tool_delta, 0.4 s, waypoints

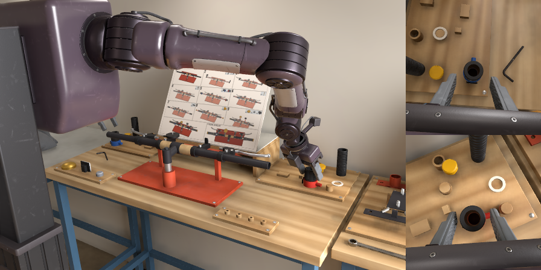R 304 502 1073, 41 86 31, 60 0 -80, 53. L -424 463 1558, 42 86 -30, -56 -1 -83, 54. Base. Camera 545, -2 32 95, 100 5 0

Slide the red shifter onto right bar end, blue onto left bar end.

R500500500500500500451 L499499537500500500500 B500500500
